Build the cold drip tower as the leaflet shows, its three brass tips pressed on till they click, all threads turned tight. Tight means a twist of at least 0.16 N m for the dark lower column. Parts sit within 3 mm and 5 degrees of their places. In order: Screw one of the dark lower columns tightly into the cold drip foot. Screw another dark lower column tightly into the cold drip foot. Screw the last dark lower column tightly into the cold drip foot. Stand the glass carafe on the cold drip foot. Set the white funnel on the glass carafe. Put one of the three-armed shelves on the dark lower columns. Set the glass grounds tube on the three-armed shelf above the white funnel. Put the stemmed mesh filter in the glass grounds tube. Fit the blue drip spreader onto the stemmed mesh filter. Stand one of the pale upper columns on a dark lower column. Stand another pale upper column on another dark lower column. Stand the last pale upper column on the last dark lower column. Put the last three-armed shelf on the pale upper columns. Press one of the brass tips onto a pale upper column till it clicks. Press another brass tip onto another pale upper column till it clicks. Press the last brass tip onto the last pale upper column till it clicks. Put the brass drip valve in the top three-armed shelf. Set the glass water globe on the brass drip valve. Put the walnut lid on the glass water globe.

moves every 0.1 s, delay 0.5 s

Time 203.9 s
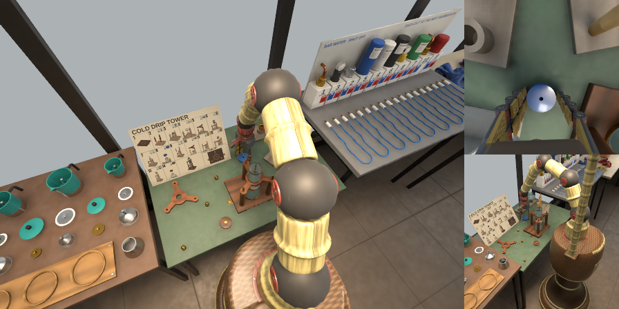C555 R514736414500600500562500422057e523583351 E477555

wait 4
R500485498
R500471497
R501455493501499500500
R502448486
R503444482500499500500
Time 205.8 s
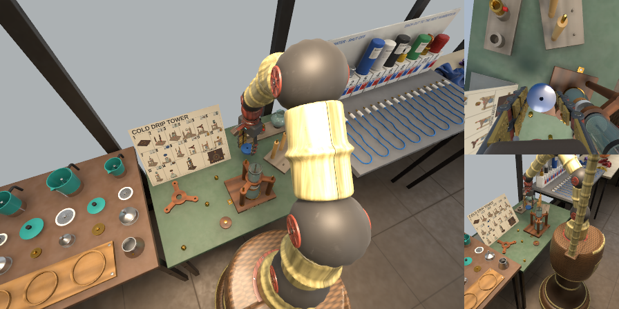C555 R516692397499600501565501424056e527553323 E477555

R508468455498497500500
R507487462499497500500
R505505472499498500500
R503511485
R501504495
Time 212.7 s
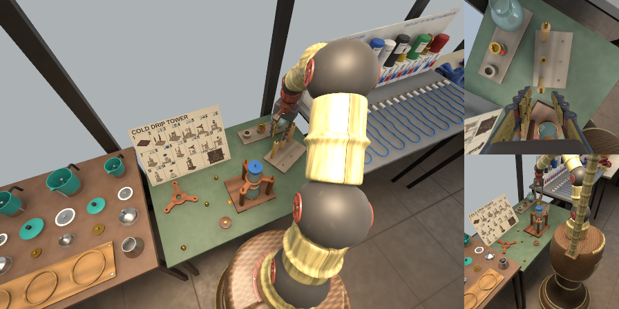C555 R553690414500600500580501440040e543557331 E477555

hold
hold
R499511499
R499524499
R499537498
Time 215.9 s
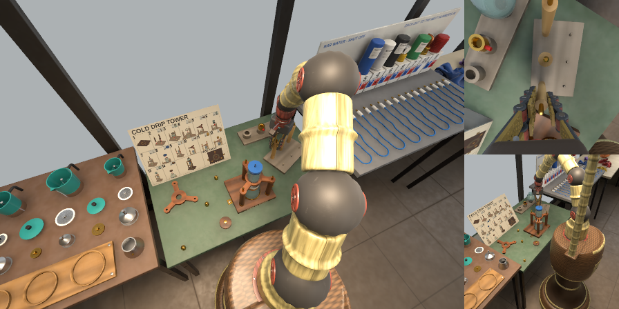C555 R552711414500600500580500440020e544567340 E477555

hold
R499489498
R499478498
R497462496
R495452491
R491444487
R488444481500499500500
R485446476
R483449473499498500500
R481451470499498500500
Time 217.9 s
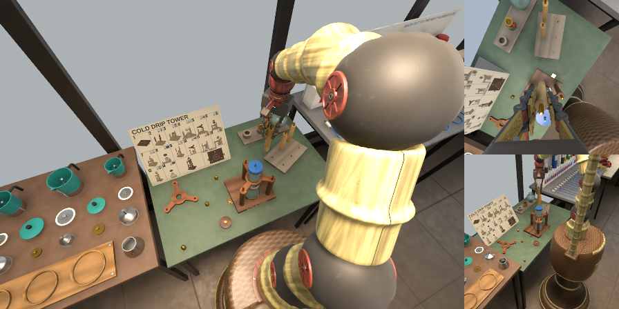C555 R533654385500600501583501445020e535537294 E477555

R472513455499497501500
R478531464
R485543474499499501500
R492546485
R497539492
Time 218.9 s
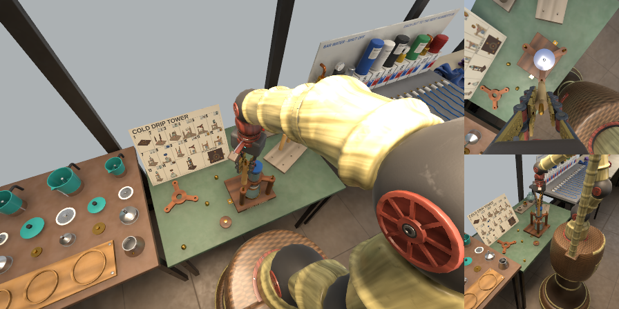C555 R509661350500600500587500451020e536534266 E477555

hold
hold
R502499500
R503499500
hold
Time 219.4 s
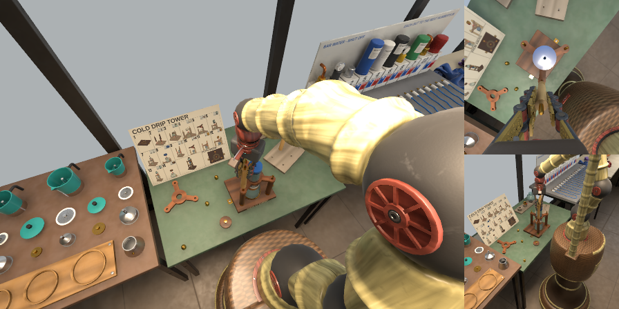C555 R509665350499600501587501451020e535535268 E477555

hold
hold
R501500499
R500502499
R500504499
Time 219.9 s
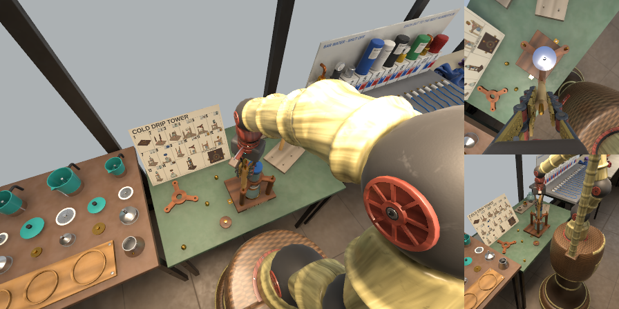C555 R509665350499600501587501451020e535535268 E477555

R500504499
R501504499
R501504499
R502504500
R501504500
R501504500
R501504499
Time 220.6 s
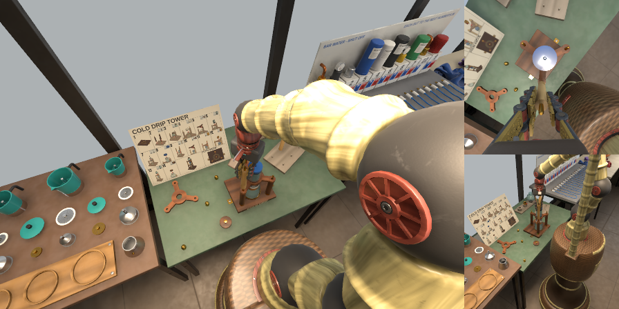C555 R509667350500600501587501451020e535535270 E477555

R501504499
R501504499
R501504499
R501504499
R501504499
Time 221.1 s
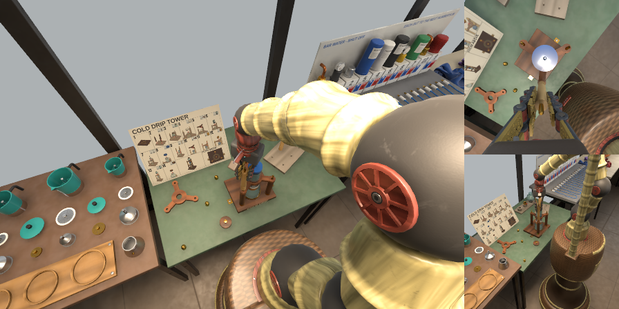C555 R509670350500600501587500451020e534535271 E477555

R501504499
R501504499
R501504499
R501503499
R501499499
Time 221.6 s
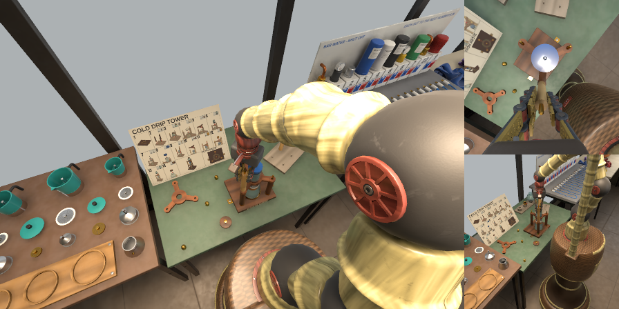C555 R509672350500600501587501451020e533536273 E477555

hold
hold
hold
hold
hold
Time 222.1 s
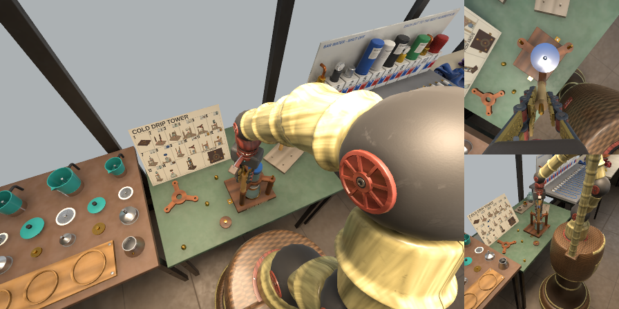C555 R509674350500600501587501451020e533536275 E477555

R501499499500500500513
hold
R501499500
hold
hold
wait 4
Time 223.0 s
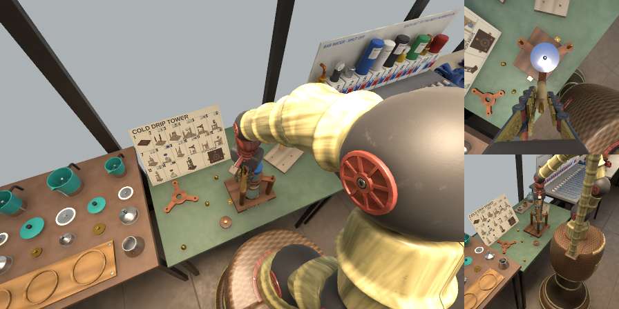C555 R509675350500600501587501451026e533536274 E477555

hold
hold
R501485499500499500507
R501471499
R502455501
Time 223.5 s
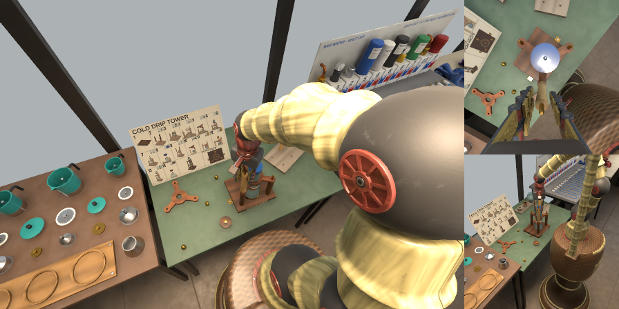C555 R509674350500600501587501451033e533536275 E477555

R505453504
R515467521
R526490537499499500500
R533508547499498500500
R535514549499497500500
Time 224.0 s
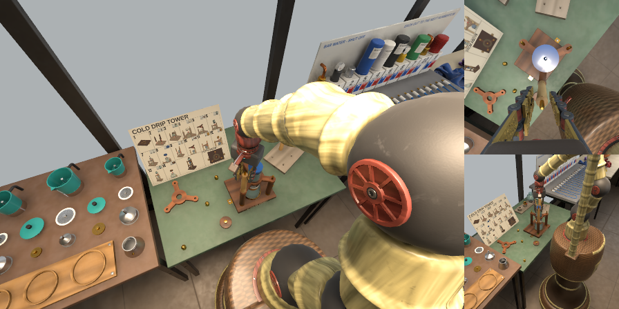C555 R509669350500600501588501452033e534535270 E477555

R535516547
R535516545501498499500
R534517544501498499500
R533518544501497499500
R533520545
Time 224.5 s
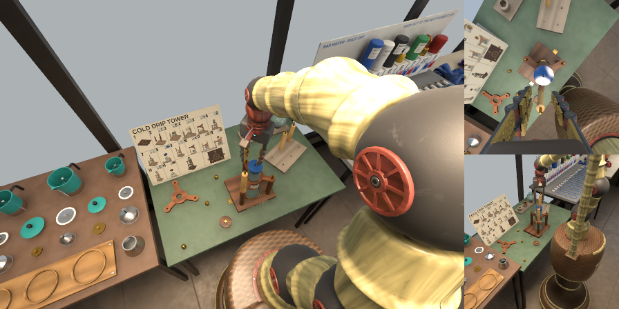C555 R517658362499600500588501453040e534534275 E477555

R533520545501498499500
R533520545501498499500
R532520544502497499500
R532522544
R531522544501498499500
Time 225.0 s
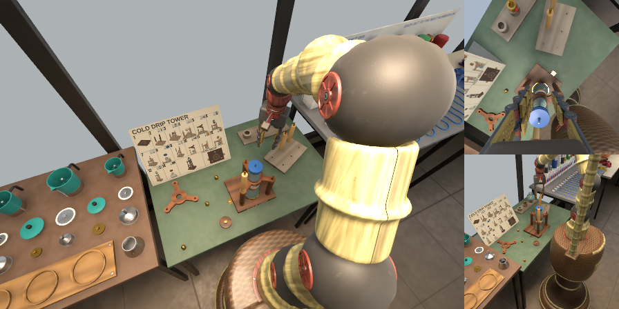C555 R534666385499600499590501456040e535539298 E477555

R531523544501498499500
R530523542501498499500
R525523535501498500500
R519520526
R511512514502499499500
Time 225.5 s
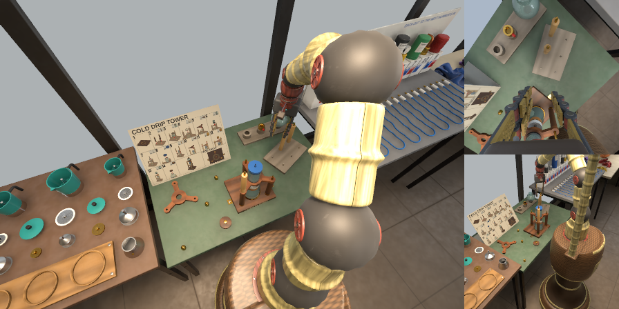C555 R550677407499600500592500460040e541550321 E477555

hold
R499499499
hold
hold
hold
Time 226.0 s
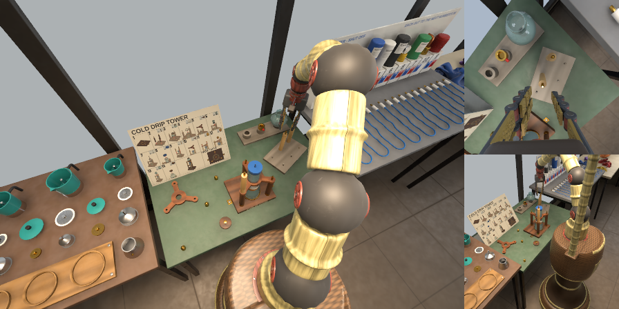C555 R564689426499600499593501463040e548564338 E477555

hold
R499497498
R498497498
hold
hold
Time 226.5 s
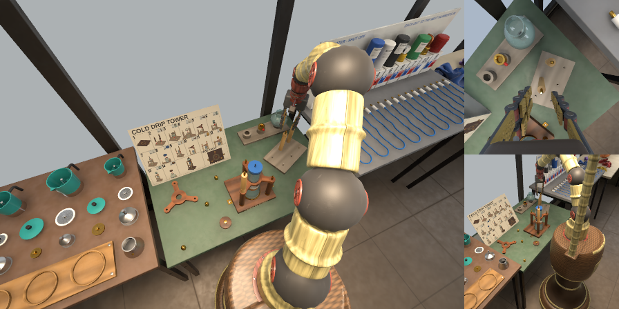C555 R565690428500600500593500463040e549565340 E477555

hold
hold
R499511497
R499524497
R499536497
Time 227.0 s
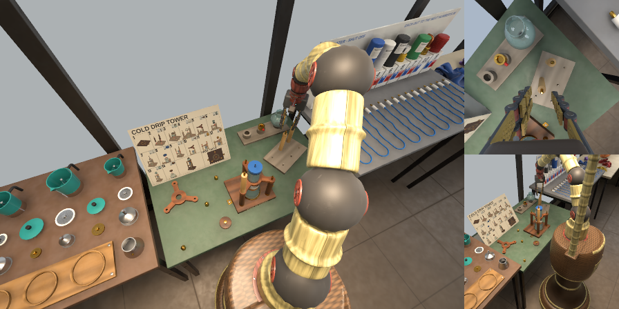C555 R565690428500600500593500463040e549565340 E477555

R499537499
R499536497
R500527498
R500514499
hold
hold
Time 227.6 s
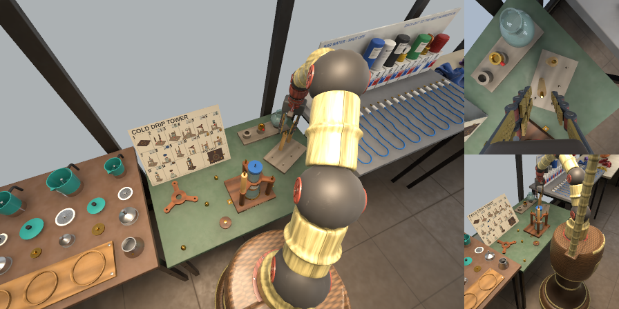C555 R565698428500600500593500463040e549569343 E477555

R499498498
hold
hold
hold
R500497498
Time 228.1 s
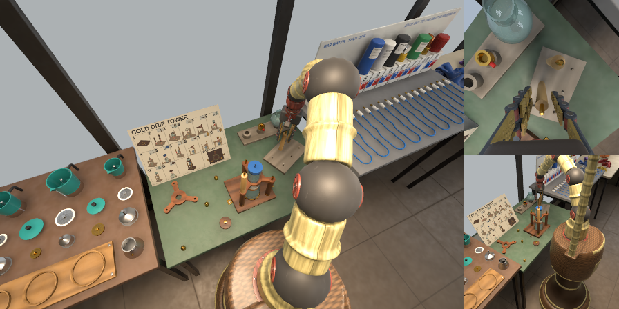C555 R565711427500600500593500463040e550575347 E477555

hold
hold
R499498499
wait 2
R500498499500500500473
hold
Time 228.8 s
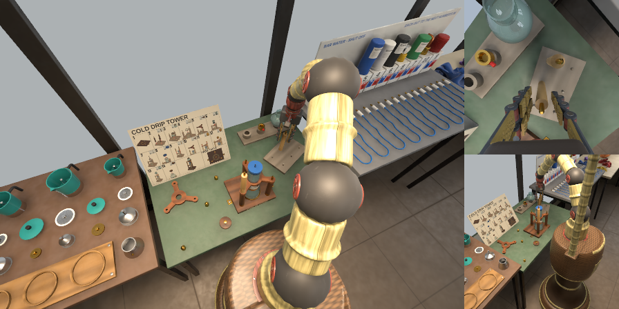C555 R565711427500600500593500463040e550574347 E477555

hold
hold
R499498498
hold
hold
hold
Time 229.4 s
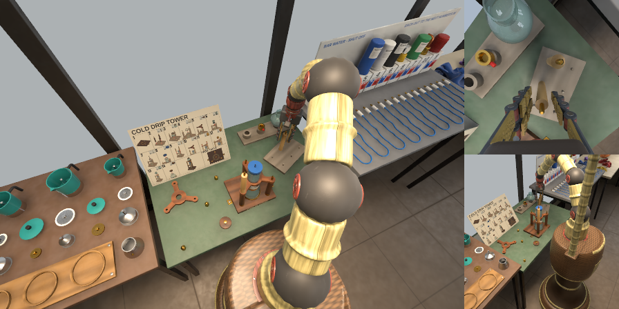C555 R565711427500600500593500463039e550575347 E477555

hold
R499498499500500500490
hold
hold
hold
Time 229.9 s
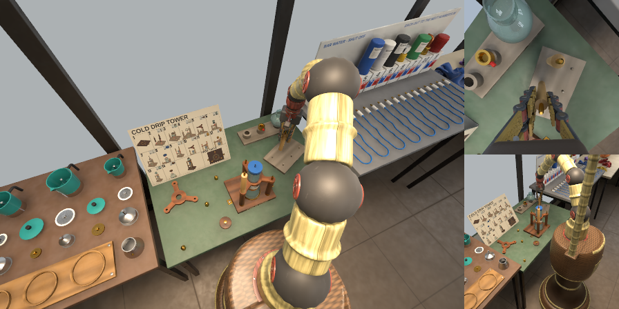C555 R565711427500600500593500463020e550574347 E477555

hold
hold
hold
R500490499
R499481497
R496469487
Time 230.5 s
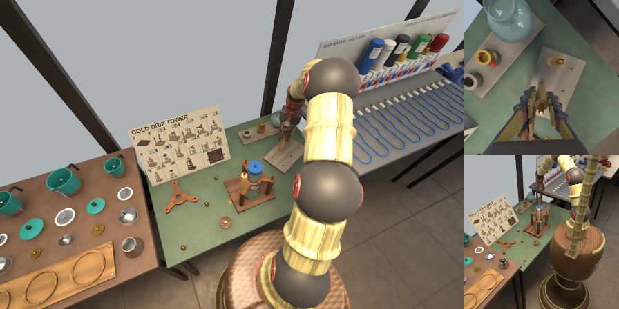C555 R565711427500600500593500463020e550575347 E477555

R491463475500499500500
R487460465500498500500
R485462460500497500500
R484465457499497500500
R484467456499498500500
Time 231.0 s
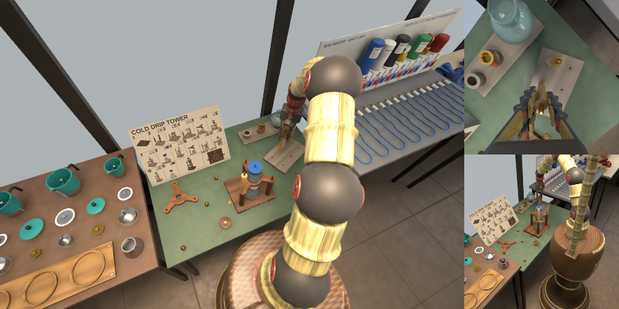C555 R564707426500600500593500463020e549573345 E477555

R484468455499498501500
R483468455499497501500
R483469454
R483470453499497500500
R483471453
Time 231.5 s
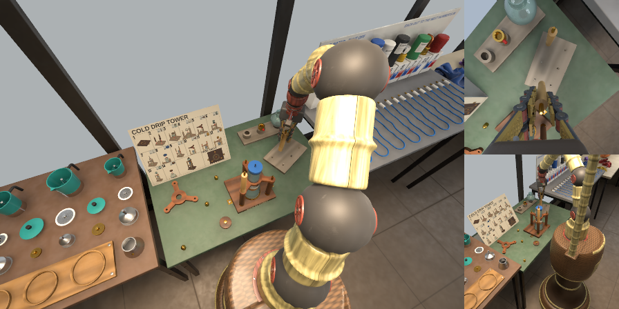C555 R558688409500600501594500467020e545556328 E477555

R483472453499497500500
R482474452498497501500
R483478452498497501500
R485487459
R488496467499498500500
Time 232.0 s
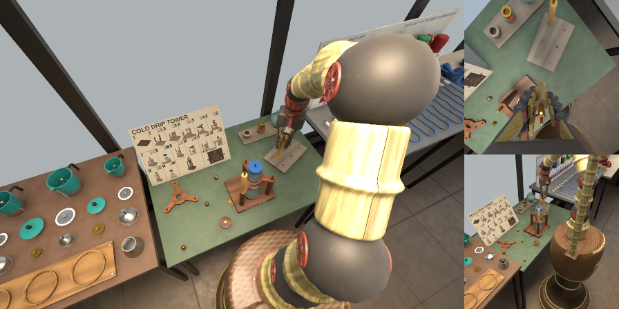C555 R549674387500600502596501471020e540543305 E477555

R493501482
R498501493
hold
hold
hold
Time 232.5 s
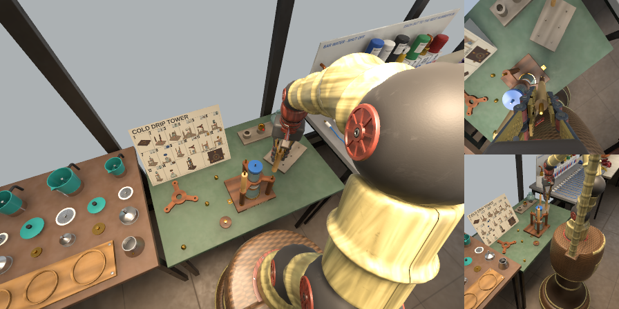C555 R541664366500600501597501475020e536536281 E477555

hold
hold
R501498499
hold
hold
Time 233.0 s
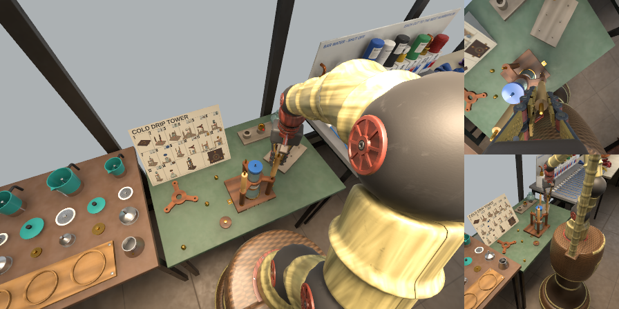C555 R540665362500600500597501476020e536535277 E477555

hold
R501500498
R502502498
R502503499
R501504500
R501504500
R501504499
R501504498
